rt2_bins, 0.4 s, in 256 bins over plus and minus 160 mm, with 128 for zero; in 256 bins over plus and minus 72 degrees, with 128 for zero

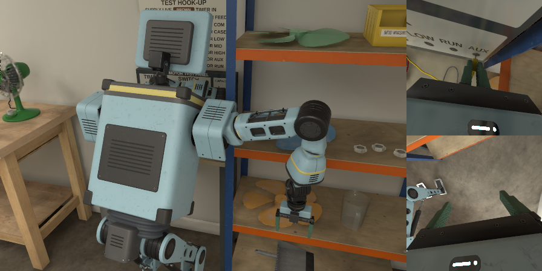R 103 -545 713, 0 -1 -100, 0 -100 1, 110. L 626 -109 936, 66 6 -75, 9 -100 0, 11. Base. Camera -915 -597 1611, 83 34 -44, 37 -93 -3

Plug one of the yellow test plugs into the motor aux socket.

0 128 128 128 128 128 128 0 136 128 128 128 128 127 255 128 128 128
